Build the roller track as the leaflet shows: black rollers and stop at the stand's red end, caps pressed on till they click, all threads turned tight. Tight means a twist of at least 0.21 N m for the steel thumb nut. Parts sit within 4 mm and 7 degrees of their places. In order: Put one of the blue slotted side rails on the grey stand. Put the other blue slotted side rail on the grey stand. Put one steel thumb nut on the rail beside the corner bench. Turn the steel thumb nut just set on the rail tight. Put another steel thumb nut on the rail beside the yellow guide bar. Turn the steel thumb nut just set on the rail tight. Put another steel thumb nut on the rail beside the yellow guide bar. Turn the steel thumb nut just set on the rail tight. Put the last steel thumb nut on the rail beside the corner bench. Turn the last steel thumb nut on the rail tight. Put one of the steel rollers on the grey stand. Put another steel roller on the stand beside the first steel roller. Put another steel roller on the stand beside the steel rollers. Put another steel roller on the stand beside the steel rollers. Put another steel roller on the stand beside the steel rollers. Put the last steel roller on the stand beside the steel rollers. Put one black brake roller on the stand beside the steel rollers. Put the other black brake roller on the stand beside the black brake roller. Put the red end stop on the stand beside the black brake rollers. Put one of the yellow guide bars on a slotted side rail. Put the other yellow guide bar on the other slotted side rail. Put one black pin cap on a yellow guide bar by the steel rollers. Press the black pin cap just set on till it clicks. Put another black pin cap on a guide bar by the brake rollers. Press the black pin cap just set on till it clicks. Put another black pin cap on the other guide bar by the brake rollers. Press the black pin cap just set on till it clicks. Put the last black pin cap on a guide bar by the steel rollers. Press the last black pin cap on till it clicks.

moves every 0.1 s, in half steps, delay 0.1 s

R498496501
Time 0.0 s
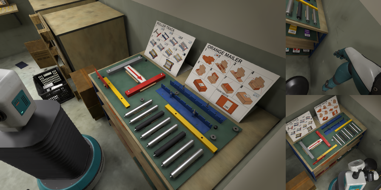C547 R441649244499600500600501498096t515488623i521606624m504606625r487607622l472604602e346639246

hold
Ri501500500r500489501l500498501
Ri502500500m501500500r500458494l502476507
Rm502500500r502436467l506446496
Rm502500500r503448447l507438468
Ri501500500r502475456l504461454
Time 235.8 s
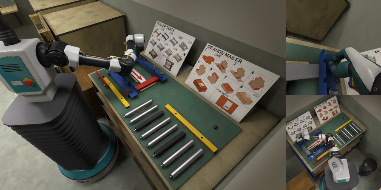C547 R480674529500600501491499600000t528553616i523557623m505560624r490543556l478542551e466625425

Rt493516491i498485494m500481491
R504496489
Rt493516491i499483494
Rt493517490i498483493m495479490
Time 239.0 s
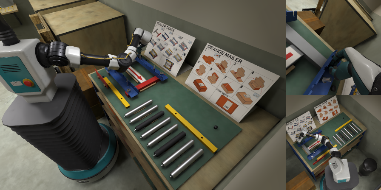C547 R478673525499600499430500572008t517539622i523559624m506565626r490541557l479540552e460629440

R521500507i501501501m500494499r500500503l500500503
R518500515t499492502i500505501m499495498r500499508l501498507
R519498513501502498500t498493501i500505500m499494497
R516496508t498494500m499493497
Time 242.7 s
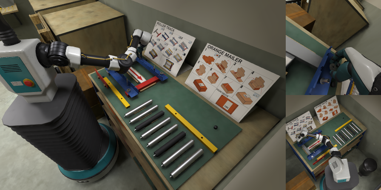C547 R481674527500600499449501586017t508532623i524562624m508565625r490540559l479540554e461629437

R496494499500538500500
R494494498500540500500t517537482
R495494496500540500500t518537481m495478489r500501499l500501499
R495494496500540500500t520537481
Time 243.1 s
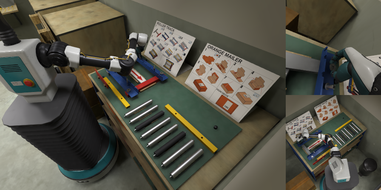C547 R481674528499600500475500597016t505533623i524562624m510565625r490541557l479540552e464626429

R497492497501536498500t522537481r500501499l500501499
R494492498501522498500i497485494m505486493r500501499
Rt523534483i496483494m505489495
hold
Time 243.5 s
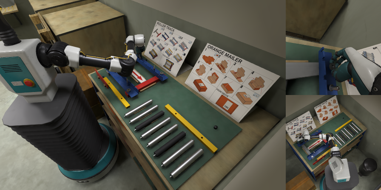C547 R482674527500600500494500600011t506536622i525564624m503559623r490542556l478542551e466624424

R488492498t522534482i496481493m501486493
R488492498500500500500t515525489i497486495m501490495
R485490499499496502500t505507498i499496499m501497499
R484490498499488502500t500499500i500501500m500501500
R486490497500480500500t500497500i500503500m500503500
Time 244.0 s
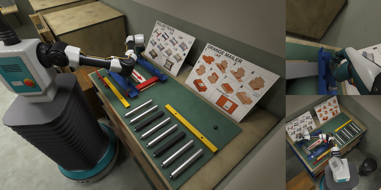C547 R481674527500600500493500600013t506535622i525565625m504560624r490543556l478542551e466624425

R488490498500470500500t502494500i500506500m500505500r500500501
R493494495500452500500t507491501i500507500m501506500r500497503l500499501
R501496498501436498500t511492502i499502501m502506500r500498506l501498505
R503498499500428500500t512493502m503505501r500499504l500498504
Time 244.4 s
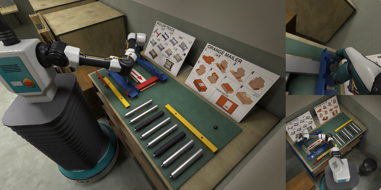C547 R479673527499600500470500595027t506527623i525571625m504567625r490542557l478541551e465626429

R500498500500426500500t505498501m502501500r500500503
R498496499500430500500t501501500m501499500r500500502l500501503
R499496497501434498500l500501503
R497494497501450498500t499502500r500500502
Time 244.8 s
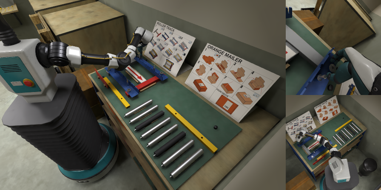C547 R480674528499600500426499568034t516522624i524570626m506570625r490540562l478540555e456630448

R495494496498476499500r500500502l500500502
Rr500500502
Rr500500502
Rr500500502l501499501
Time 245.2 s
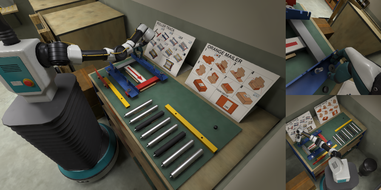C547 R480673528499600499413499549032t515523624i524570626m506570625r490540564l478540559e451626459

hold
Rt500505500i500494500m500496500
R499498496501500498500
R505500493t500505500i500494500m500496500
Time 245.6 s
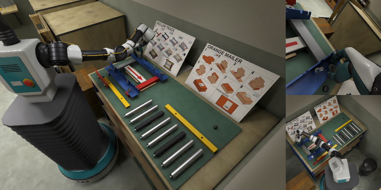C547 R480674528499600499413500549027t515525624i524567626m506568625r490540566l479539560e451626459

R502498494503502499500t500499500i500494500m500496501
R499496496501506498500t500504499i500496499m500498500
R499496496501518498500t502519494i498489496m499492496r500500498l500500498
R500498494500532500500t503533487i497483493m499485493r500500497
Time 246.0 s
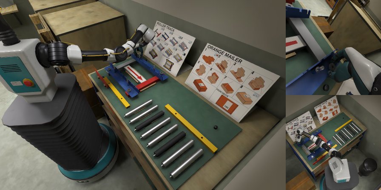C547 R481674528500600500415500552022t515528624i524564626m506566626r490540566l479539560e452626458

R500496494500538500500t505537483i496479492m499482491l501500497
R499494496500540500500r500500497
R499494497501540498500i496479492m499480491r500500497l501501497
R501496498503540499500
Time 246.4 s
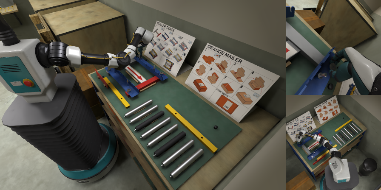C547 R481674527500600499432501573017t511532623i524563625m506566625r490540562l479539556e457630446

R503494499502540501500t511535483i497480492r500500497l500500498
R503494499500540500500r500500497l500500498
R502494501501540498500
R502494501503540499500t515534484r499501498l500501498
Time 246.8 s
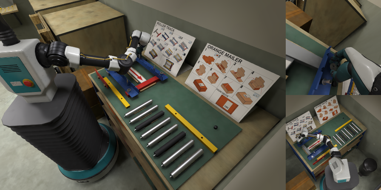C547 R480674527500600499454501589015t507533622i525561625m504565625r491540559l479540554e462629435

R503494499503530499500
R503494499501520498500t519534483m501480490r499501498l500501498
R504494501501516498500
R504494499500516500500t521534483i495483492r500501499l500501499
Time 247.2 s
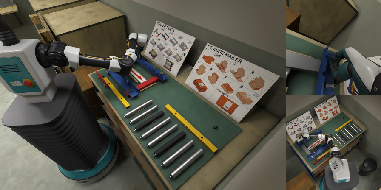C547 R480674527500600500471500596014t505534622i526559625m506566625r490541557l479541552e465626428

R504494499501516498500
R503494499501518498500t522534483i494482492m499478490r500502499
R503494499501528498500t523535482
R504494499500534500500
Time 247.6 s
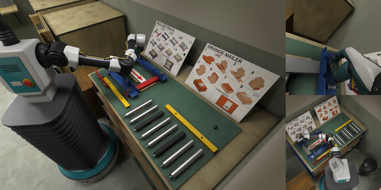C547 R480674527500600500481500598014t505534622i526559625m508566625r490542556l478542551e465625426

R504494499500526500500
hold
Rt524535482m497477489
Ri494481491
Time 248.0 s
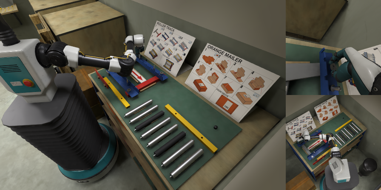C547 R480674527499600500494500600014t505534622i526559625m508567625r490543556l478542551e466624424

R498496499500500500500
hold
hold
hold
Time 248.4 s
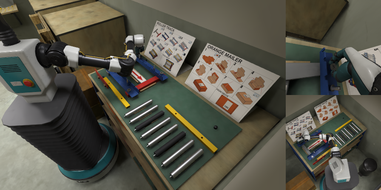C547 R480674527499600500492500600014t505534622i526559624m507566625r490543556l478542551e466624424

R496496499500500500500
hold
hold
hold
R496496499500500500500
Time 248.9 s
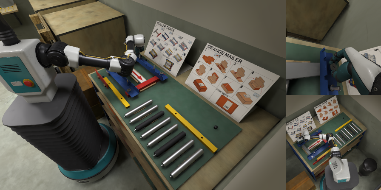C547 R480674527499600500491499600014t505533622i526558624m507566625r490543556l478542551e466624424

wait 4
Rt515521493i496489496m498486495
Rt502502500i500499500m500498500
Rt500498500i500502500m501502500
Rt501497500i500504500m501504500
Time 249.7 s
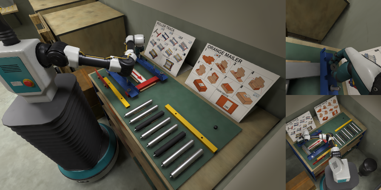C547 R480674527499600501490499600016t504532623i526559625m506567626r490543556l478542551e466624424

R499496497t504491500i501510500m501508499r500499502l500499501
Rt509491501i500511500m500507499r500498504l501498503
Rt510493502i498509501m500502500r500499503l501497504
Rt507498501i498503500m499497500r500499506l501499505
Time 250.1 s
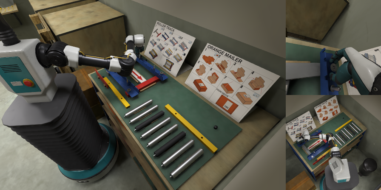C547 R480674527499600500491499600034t509523623i526569625m507575625r490541558l478540553e466624424

R501492498499498497500
R507482498499482496500t501502500i499499500l500500502
R507464498499464497500r500500502l500500502
R503440497500454500500r500500502
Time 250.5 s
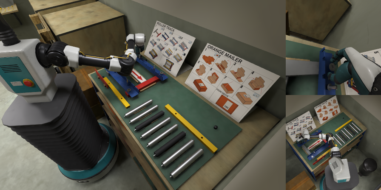C547 R481672527501600500482500598033t514523624i524570625m506571625r490541563l479539557e466624425

R487426493500454500500t501499500i500501500r500500502l500500502
R462420487500454500500
R435430479500452500500r500500501
R416444472500452500500
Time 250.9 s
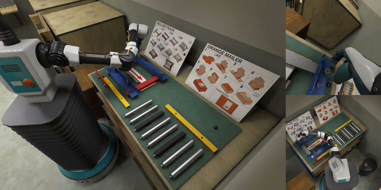C547 R476658526500600500450500586034t515522624i524571625m506571625r490541565l478539559e467619430

R405460468500450500500
R401474467499450502500
R399486468499450502500
R398498470500450500500
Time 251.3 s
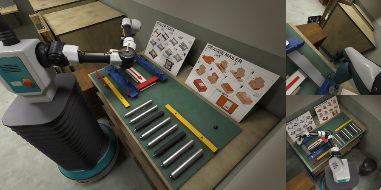C547 R456650520501600500422500562034t515522624i524571625m506571625r490541566l478539559e469613428

R404508470500452500500
R421514476499460502500
R447514483497472501500
R476506491
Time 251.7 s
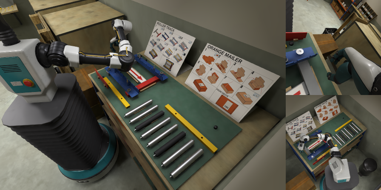C547 R438653514500600500406500534034t515522624i524571625m506571625r490541566l478539559e466621431

R493500495500496500500
hold
hold
B498499496
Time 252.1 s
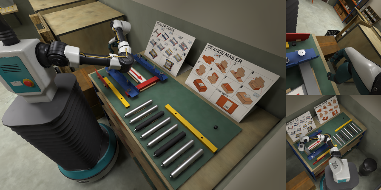C547 R437654514501600500405500530034t515522624i524571625m506571625r490541566l478539559e465624433

B491498484
B481496468
B471494452
B464493441
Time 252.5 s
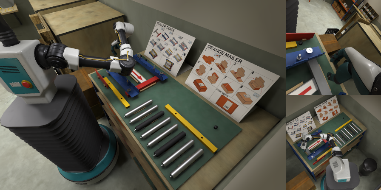C547 R445654503501600500407501537034t515522624i524571625m506571625r490541566l478539559e467623422

B461493435
B462493437
B467494446
B475495457
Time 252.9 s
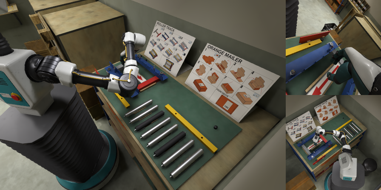C547 R465653464501600500416500554034t515522624i524571625m506571625r490541566l478539559e472623383

B485497473
B494498488
B494496487
B486492472
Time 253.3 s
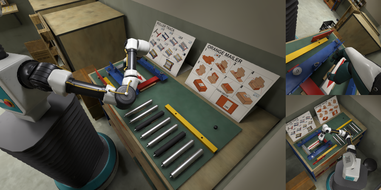C547 R470654449500600500420500560034t515522624i524571625m506571625r490541566l478539559e471624365

B476487455
B470483443
B466481437
R496496498 B466481437
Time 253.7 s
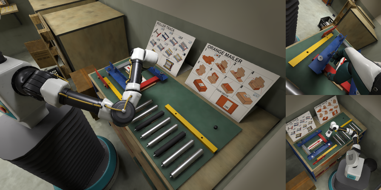C547 R483654419500600500429500571034t515522624i524571625m506571625r490541566l478539559e471622338

B470484443
B476487452
B484491467
B493496486
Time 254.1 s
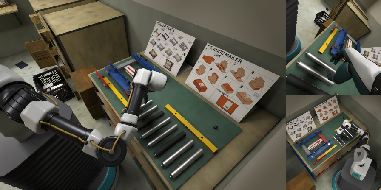C547 R490653382500600500442500581034t515522624i524571625m506571625r490541566l478539559e465624304

hold
hold
hold
hold
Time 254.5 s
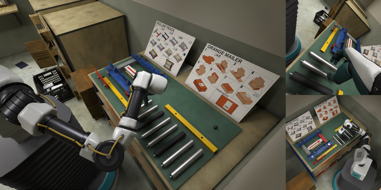C547 R490654381500600500443500582034t515522624i524571625m506571625r490541566l478539559e464624299

hold
hold
hold
hold
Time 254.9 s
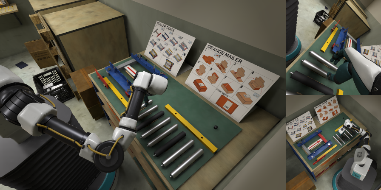C547 R491654380500600500443500582034t515522624i524571625m506571625r490541566l478539559e464624299

hold
hold
R498526501
R497558503
R497578503
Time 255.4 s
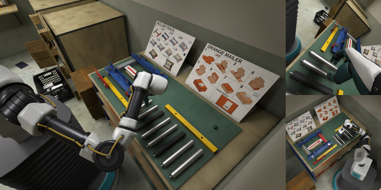C547 R491656380500600500443500582034t515522624i524571625m506571625r490541566l478539559e463625299

R499580504500502500500
R499578503
R497570499499500498500
R497550499
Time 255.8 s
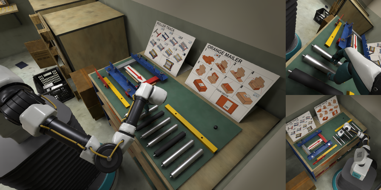C547 R491674381500600500443500582034t515522624i524571625m506571625r490541566l478539559e459636301

R497532499t500504500i500496500m500496500
R498516501
R498506501i500496500m500496500
Rt500503500i500495500m500501500
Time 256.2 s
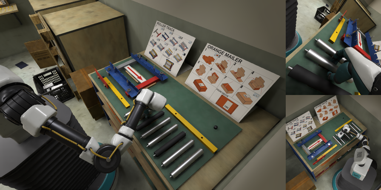C547 R491682381500600500443501582029t515525624i524569625m506569625r490541566l478539559e456641303

Rt500503500i500501500
Ri500501500
Rt500499500i500499500
Rt501510498i499492499m500494499r500500499l501500499
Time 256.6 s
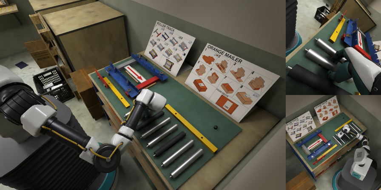C547 R491683381500600499443501582027t515528624i524569625m506570625r490541566l478539559e456641303

Rt501516495i499489497m500491497r500500497l501500497
Rt501511497i499492498m500494498
Rt501511497i499491498m500493498r500500497
Rt501512497i499491498r500500497l500501498
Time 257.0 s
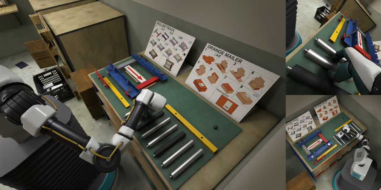C547 R491683381500600500443501582023t515529624i524567625m506568625r490541563l479539557e456641303

Rt501514497i499490498
Rt501515495m499492497r500501498l500501498
Rt501516495i498489497r500501498
R500482500t502518495i498487497m499490497l500500499
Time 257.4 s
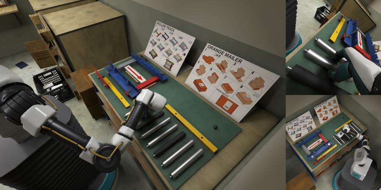C547 R491683381500600500443501582022t515530624i524567626m506567625r490541560l479541555e456641303

R500454500t502519494i498487496l500500499
R500422500t502520493i498487496m500489496r500501499
R500398500500502500500t503522492i498487496
R522402503500514500500t503523492r500501499l500500499
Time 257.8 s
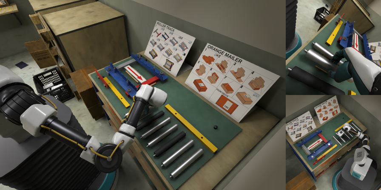C547 R492672381501600499443501582022t515529624i524565626m506566625r490542559l478541553e458636302

R557422507500530500500t503524492i498486496m499489496
R583446511500542500500t503525491r499500499l500501499
R599462515502548499500t503526490i498485495m499488495
R595474514500546500500t503527490i498484495r500500499
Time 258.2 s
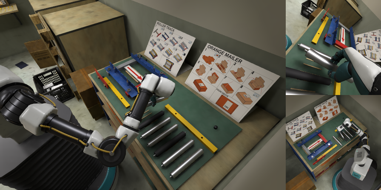C547 R505657383500600499464501593022t515529624i523566626m506566625r490542558l478541552e463630305

R583478511500542500500t503528489m500487495r500501499l501500499
R559482507499530498500t504529488i498483494
R526490502499514498500
hold
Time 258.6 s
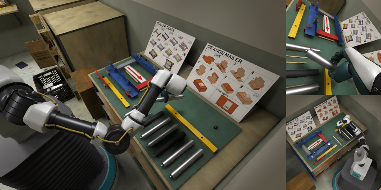C547 R521654385499600499490500599021t515530624i524566626m506566625r490543557l479541552e465632317

hold
R496494499
B502503505
B506513518
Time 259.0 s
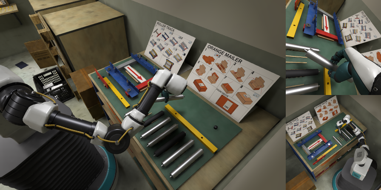C547 R521654385500600499490501599021t515530624i524566626m506566625r490543557l479541551e465632318

R495496504499500498500 B512525536
B518536551
B521542559
B520541558
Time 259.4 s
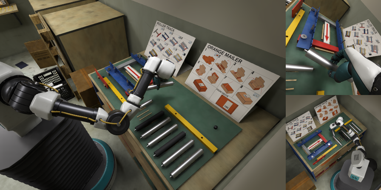C547 R509654417501600500478501598021t515530624i524566626m506566625r490543557l479541551e462632339

R501496496 B517535550
B512525536
Rm499486494r500500499l500500499 B505511517
B504506512
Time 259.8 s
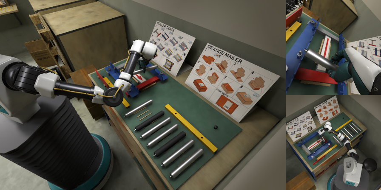C547 R490654452501600499465501594021t515530624i524566626m506566625r490543557l479541551e454632370

B510512523
B520523540
B527531553
B530536560
